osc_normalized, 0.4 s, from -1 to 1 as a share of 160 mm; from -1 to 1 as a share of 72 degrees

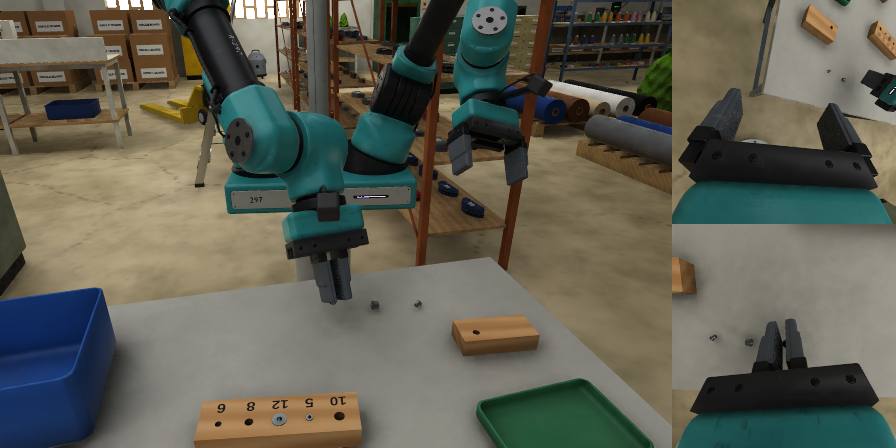R 732 5 45, 51 15 -85, 29 -96 0, 9. L 547 257 136, 69 -5 -73, 22 -94 27, 94. Camera 1216 -15 369, -90 4 -43, 5 100 -1

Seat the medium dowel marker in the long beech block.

[0.537, -0.254, 0.059, -0.001, -0.004, -0.084, 1.00, 0.000, 0.000, 0.000, 0.000, 0.000, 0.000, -1.00]
